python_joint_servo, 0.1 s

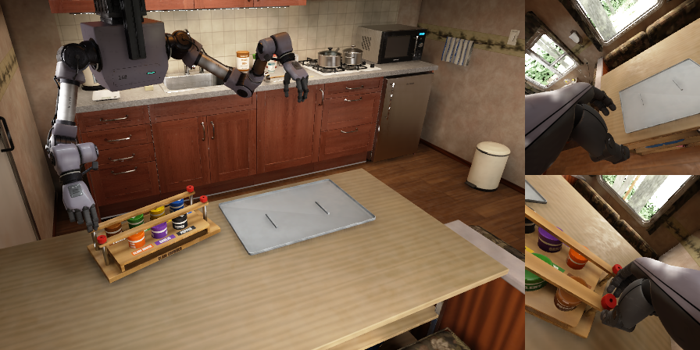R joints 11 22 101 18 -74 7, 539 -400 966, 1 -2 -100, 100 -6 1, 32, tips 15 23 124, 23 70 125, 5 70 125, -11 40 66, -27 38 60. L joints 34 44 109 45 -101 14, 539 459 1214, 0 0 -100, -100 -1 0, 66, tips 15 -6 125, 24 -88 125, 5 -87 126, -11 -40 66, -27 -38 59. Torso joints 789. Base. Camera 1632 -601 1673, -68 56 -48, 63 78 1
right.servo_j([0.198, 0.392, 1.766, 0.310, -1.298, 0.124])
right.gripper.move(0.032)
right.move_thumb(0.015, 0.023, 0.124)
right.move_index(0.023, 0.070, 0.125)
right.move_middle(0.005, 0.070, 0.125)
right.move_ring(-0.011, 0.040, 0.066)
right.move_little(-0.027, 0.038, 0.060)
left.servo_j([0.602, 0.774, 1.909, 0.784, -1.769, 0.243])
left.gripper.move(0.066)
left.move_thumb(0.015, -0.006, 0.125)
left.move_index(0.024, -0.088, 0.125)
left.move_middle(0.005, -0.087, 0.126)
left.move_ring(-0.011, -0.040, 0.066)
left.move_little(-0.027, -0.038, 0.059)
torso.move(0.789)
base.move(0.000, 0.000, 0.000)

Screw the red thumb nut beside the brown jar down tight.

right.servo_j([0.241, 0.541, 1.693, 0.780, -1.298, -0.360])
right.move_thumb(0.015, 0.024, 0.124)
right.move_index(0.022, 0.070, 0.125)
right.move_middle(0.005, 0.070, 0.126)
right.move_ring(-0.012, 0.041, 0.065)
left.servo_j([0.603, 0.773, 1.909, 0.782, -1.771, 0.241])
left.move_thumb(0.015, -0.006, 0.124)
left.move_index(0.025, -0.088, 0.125)
left.move_middle(0.005, -0.088, 0.125)
left.move_ring(-0.012, -0.040, 0.065)
